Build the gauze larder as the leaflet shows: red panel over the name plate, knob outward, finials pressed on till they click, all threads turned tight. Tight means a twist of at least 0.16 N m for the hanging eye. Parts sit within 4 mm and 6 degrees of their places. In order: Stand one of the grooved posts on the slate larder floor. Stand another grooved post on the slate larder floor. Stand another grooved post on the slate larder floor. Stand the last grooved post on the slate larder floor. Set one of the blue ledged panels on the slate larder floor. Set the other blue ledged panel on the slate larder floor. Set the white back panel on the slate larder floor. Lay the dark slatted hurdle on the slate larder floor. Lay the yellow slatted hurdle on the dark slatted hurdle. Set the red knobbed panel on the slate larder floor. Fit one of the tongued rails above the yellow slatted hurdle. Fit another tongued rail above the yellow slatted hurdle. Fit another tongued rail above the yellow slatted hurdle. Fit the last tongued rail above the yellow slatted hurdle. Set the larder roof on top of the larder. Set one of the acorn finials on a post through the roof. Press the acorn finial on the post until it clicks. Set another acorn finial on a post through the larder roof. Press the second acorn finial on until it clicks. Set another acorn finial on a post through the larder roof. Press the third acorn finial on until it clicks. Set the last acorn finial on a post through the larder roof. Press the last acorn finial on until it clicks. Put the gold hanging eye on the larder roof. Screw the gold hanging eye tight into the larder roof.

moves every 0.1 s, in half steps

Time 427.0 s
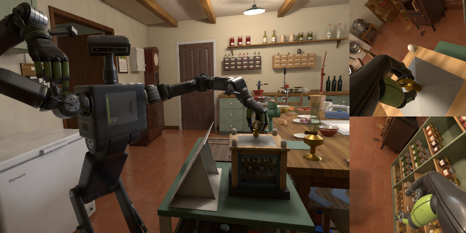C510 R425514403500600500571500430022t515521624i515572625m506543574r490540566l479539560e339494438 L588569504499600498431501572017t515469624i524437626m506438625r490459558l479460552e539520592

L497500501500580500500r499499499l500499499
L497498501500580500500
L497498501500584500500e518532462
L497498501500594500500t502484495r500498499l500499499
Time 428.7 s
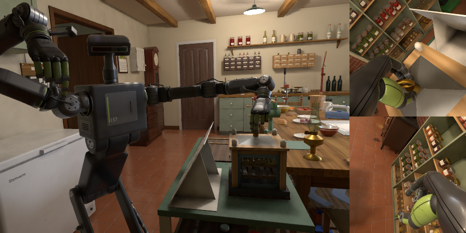C510 R425514402500600500571500430022t515521624i515572625m506543574r490540566l479539560e338494438 L588569504498600500551501586021t515472625i524436626m505437625r490457556l478458551e546528568

L499498502501436498500t501510499i500489499m500489500r500502503l500502503
L498498504501416498500t500507500i500492500r500502506l500501503
L498498504498406499500t500504500i500496500m501495501r500501504l501502506e479490586
L497496501498406499500r500500502l501500504
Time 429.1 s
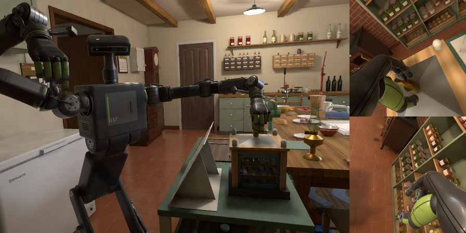C510 R425514403500600500571500430022t515521624i515572625m506543574r490540566l479539560e338494438 L588570505498600501507499600038t515480624i524426626m505427625r490459560l478459553e543527586

L498496499498410499500t500499500r500500502l500500503
L499496497498414499500l500500502
L498498499500416500500r500500502
L497498501500416500500r500500502
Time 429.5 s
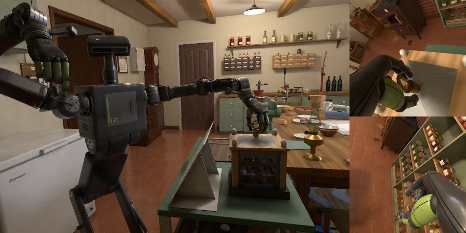C510 R425514403500600500571500430022t515521624i515572625m506543574r490540566l479539560e339494438 L588569504499600499444500583038t515479625i524427626m506427626r490459562l478460558e540525593

L499498502500410500500r500500502l501500501
L500498500500402500500r500500502
L498498499501396498500
L498498499501392498500r500501501l500501501
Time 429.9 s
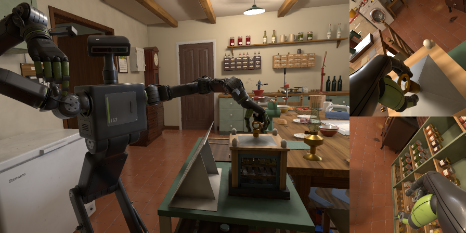C510 R425514403500600500571500430022t515521624i515572625m506543574r490540566l479539560e339494438 L588569504500600498402500520037t515479625i524427626m506427626r490459565l479460559e542523585

L500498500501390498500r500501501
L499498502502390501500e511480397
L498498504502388501500
L496496503502388501500e497478390
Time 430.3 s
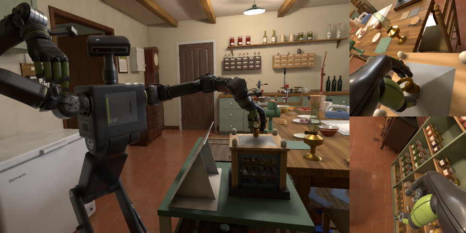C510 R425514402500600500571500430022t515521624i515572625m506543574r490540566l479539560e339494438 L588569504502600498418500443037t515479625i524427626m506427626r490460566l479461560e545520565

L495500502502396501500e488470394
L497496501502408501500e481468404
L499496502502436501500
L499496502500470500500
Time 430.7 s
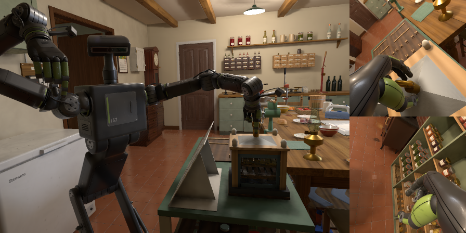C510 R425514402500600500571500430022t515521624i515572625m506543574r490540566l479539560e339494438 L588569504502600500469501405037t515479625i524427626m506427626r490460566l479461560e542515547

hold
hold
hold
L498498504t500495500i500506500m500506500
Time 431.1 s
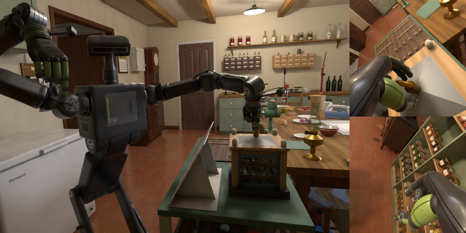C510 R425514403500600500571500430022t515521624i515572625m506543574r490540566l479539560e338494438 L588569504502600500472500404037t515479625i524427626m506427626r490460566l479461560e542515546

L499498502500502500500
Lt500495500i500506500m500506500
L499498502500502500500t500495500i500506500m500506500
Lt500496500i500506500m500506500
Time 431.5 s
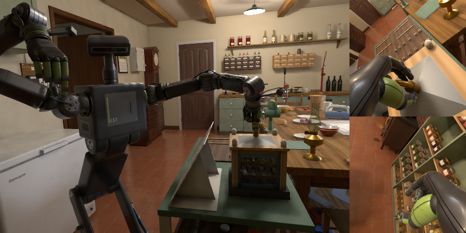C510 R425514402500600500571500430022t515521624i515572625m506543574r490540566l479539560e339494438 L588569504502600500471501404024t515473625i524434626m506435626r490460566l479461560e542515546

L498498504500502500500t500495500i500507500m500506500
Lt499500500m500502500
L499498502500506500500t500493498i499504498m500503498l500500499
L499498502500532500500t501487496i498505497m500505497r500500497l501500497e502488526
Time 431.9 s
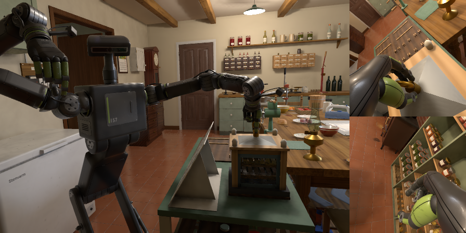C510 R425514402500600500571500430022t515521624i515572625m506543574r490540566l479539560e339494438 L588569504502600500469501405020t515473625i524438626m506438626r490460566l478461560e542515547

L499498502499564502500
L498498504499590502500t500489497i499506498r500500497l501499497e505480580
L498498504498602499500r500500497l501499497
L498498504498608499500
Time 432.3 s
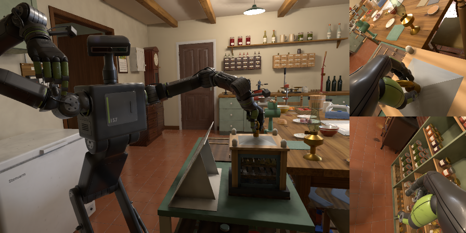C510 R425514402500600500571500430022t515521624i515572625m506543574r490540566l479539560e338494438 L588569504502600499421501439018t516471624i524437625m507438625r490460562l479460556e543512562

L499498502499610502500t499489497i499507498m499505498r500500497l500500498e495508604
L499498502499610502500t499487497i499508498m499506498r500500497l500500498
L497498501497608501500t499486496i499509498m500507497l500500498
L497498501498604499500m500507497r500499498l500499498
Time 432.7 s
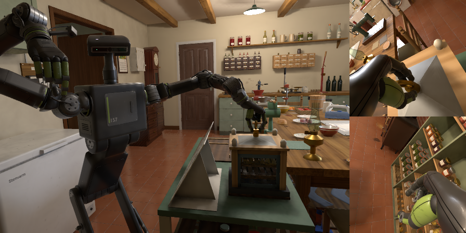C510 R425514402500600500571500430022t515521624i515572625m506543574r490540566l479539560e339494438 L587569504500600499401500516017t516470624i524438625m506438625r490460559l479460553e541515584

L499500502498598499500e486520556
L499500502499590502500t499486495i498508497r500499499l500499499
L499498502499584502500
L499500502499582502500r499499499l500499499
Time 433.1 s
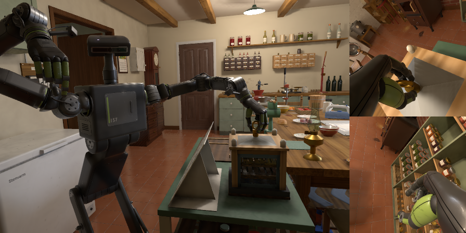C510 R425514403500600500571500430022t515521624i515572625m506543574r490540566l479539560e339494438 L587569504499600499433500574017t516470624i524438625m506438625r490459557l479459552e539520592

L499498502497582501500
L499498502498582499500e511524479
L499496502500586500500r500499499e517536459
L499498502500594500500
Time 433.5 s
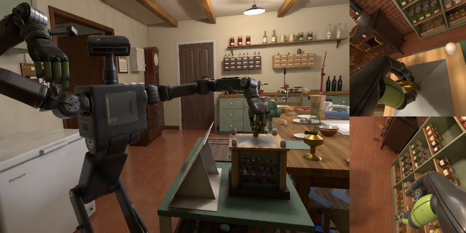C510 R425514402500600500571500430022t515521624i515572625m506543574r490540566l479539560e339494438 L588569504499600499479500598017t516470624i524438625m506439625r490458557l478458551e542525588

L497498501500598500500
L497496501500592500500
L497496501500574500500
L496496503500540500500
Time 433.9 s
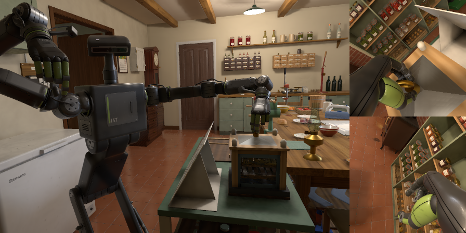C510 R425514402500600500571500430022t515521624i515572625m506543574r490540566l479539560e339494438 L588570504498600500550501587017t516470624i524438625m506439625r490458556l478458551e546528569

Lt498486496i498507498m500506498r500499500
Lt498490498i499505499m500504499
hold
L499498502500500500500
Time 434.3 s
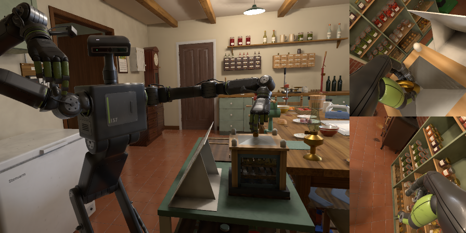C510 R425514403500600500571500430022t515521624i515572625m506543574r490540566l479539560e338494438 L587569505498600501554501584018t515471624i524438626m506438625r490457556l478458551e546528567

Lt499491497
Lt500496499i499502499m500502499
L499496502t500501500i500499500m500499500
L499496502501496498500t500502500i500497500m500497500
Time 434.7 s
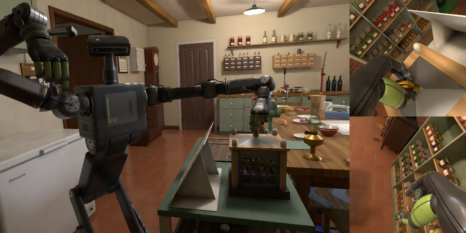C510 R425514402500600500571500430022t515521624i515572625m506543574r490540566l479539560e339494438 L588569504498600501554501584020t515472624i524437626m506437626r490457556l478458551e546528566

L498496504501492498500t500504500i500496500m500495500
L496498503500474500500t500509500i500489500m500489500r500501502l500501501
L497498501500448500500t500506500i500491500r500500504l501502505
L499498502500424500500i499495500m501495500r500501504l500501504
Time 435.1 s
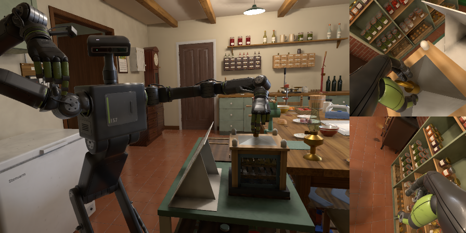C510 R425514402500600500571500430022t515521624i515572625m506543574r490540566l479539560e339494438 L588569504498600501536500593036t515479624i524428626m506428626r490458558l478459552e545528574

L498498504498408499500r500503504l501502504
L496498503498406499500r500502504l501502503e479492577
L497496501498410499500r500501505l501501503
L498496499498414499500
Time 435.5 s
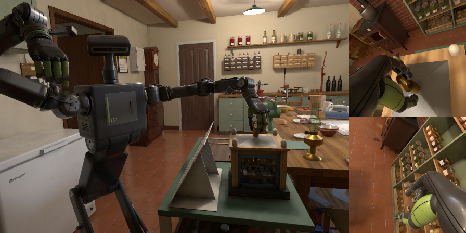C510 R425514403500600500571500430022t515521624i515572625m506543574r490540566l479539560e339494438 L588569505498600499464500593037t515479624i523427626m507427626r490460564l479461558e541527590

L498498499500416500500l500500501
L498498499500414500500l500500501e497482501
L500498500500410500500l500500501
L499496502501408498500
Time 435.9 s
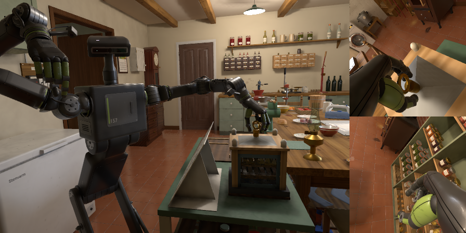C510 R425514402500600500571500430022t515521624i515572625m506543574r490540566l479539560e339494438 L588569504499600498415500553037t515479624i523427626m507427626r490460566l479461559e540524592

L497496501501404498500
L498498499500398500500
L500500500500394500500
L500498500503394499500e515480404
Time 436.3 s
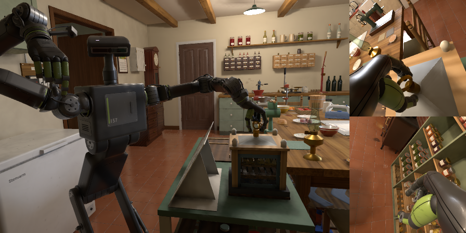C510 R425514402500600500571500430022t515521624i515572625m506543574r490540566l479539560e339494438 L588569504501600497402500481037t515479624i523427626m507427626r490460566l479461559e543521579

L499498502503394499500
L497498501502394501500
L496502503501400503500e498494402
L495500502501412503500e491480411
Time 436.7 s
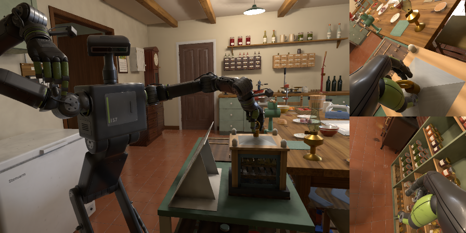C510 R425514402500600500571500430022t515521624i515572625m506543574r490540566l479539560e339494438 L588570504502600499434500425037t515479624i523427626m507427626r490460566l479461559e545519559

L496496503502434501500e487480434
L496498503500468500500
L498498504500492500500
hold
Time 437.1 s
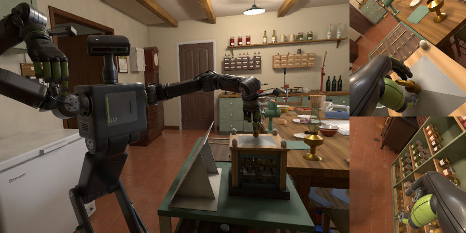C510 R425514402500600500571500430022t515521624i515572625m506543574r490540566l479539560e338494438 L588569504502600500459500409037t515479624i523427626m507427626r490460566l479461559e543516550

hold
Lt500495500i500506500m500506500e498494495
L500498500
Li500506499m500506499e496488495
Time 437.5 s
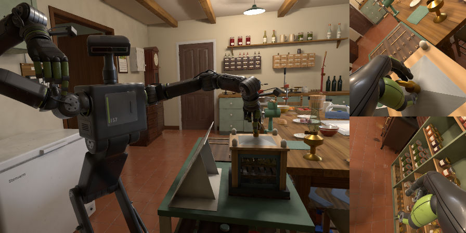C510 R425514402500600500571500430022t515521624i515572625m506543574r490540566l479539560e339494438 L588569504502600500459500409028t515475624i523432626m507432626r490460566l479461559e543515550

L499500502500502500500t500496500i500506499m500506499
Li500505500m500505500
L500498504500502500500t500496500m500504500
Lt500496500i500498500m500505500
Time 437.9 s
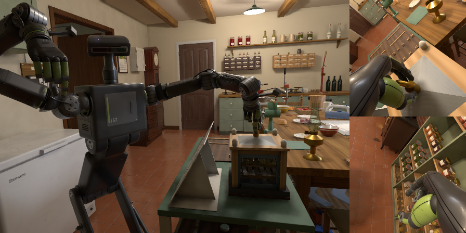C510 R425514402500600500571500430022t515521624i515572625m506543574r490540566l479539560e339494438 L588569504502600500458501409021t515473624i523437626m507437625r490460566l479461559e542514550

L499498502500506500500t500499500i500501500m500501500
L499500502500532500500t500494498i500504499m500503499
L499500502500562500500t501488497i499507499m499505498r500500497l500499498e503486554
L498500504499584502500t501489497i499506498l501500497
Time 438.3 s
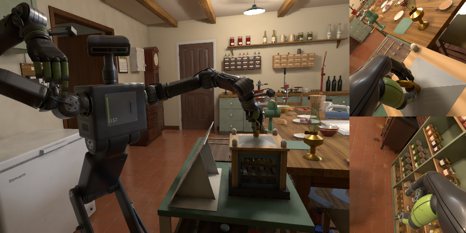C510 R425514402500600500571500430022t515521624i515572625m506543574r490540566l479539560e339494438 L588569504502600500432501427018t516471624i524437626m506438625r490460564l479461558e543513556

L499500502499598502500t500489497i499507498m500505498r500500497l501499497
L499498502497604501500t500489497m500505498r500500497l501499498
L499498502497604501500t499487497i499508498m500506498r500500497l500500498
L497500501498606499500t499486496i499509498r500500497l500500498
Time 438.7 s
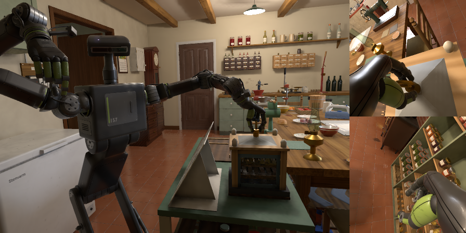C510 R425514402500600500571500430022t515521624i515572625m506543574r490540566l479539560e339494438 L588569504500600498401500485018t516471624i524437625m506439625r490460561l479460555e543515576

L497500501500604500500t499485495m500506497r500500497l500500498
L497500501499600502500l500499498e484520569
L497500501499594502500t500486496m500507497r500499498l500499498
L499498502497590501500
